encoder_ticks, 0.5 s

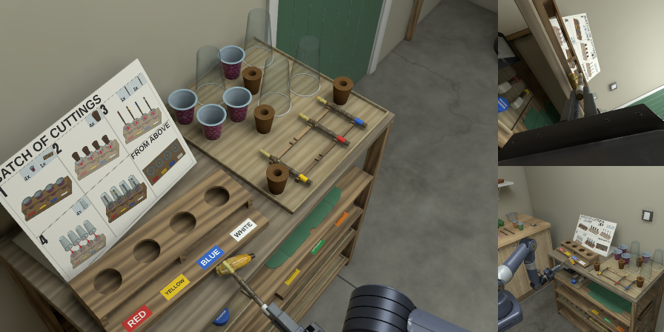R joints -27 83 94 24 -100 -87, 585 166 15, 97 4 22, -21 -8 97, 12. Torso joints 492. Base. Camera 273 550 1139, 43 -43 -79, -70 -71 1
1741,2988,3123,2325,910,1058,12,492,0,0,2048

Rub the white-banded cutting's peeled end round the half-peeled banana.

1747,2988,3123,2314,910,1059,0,492,0,0,2048
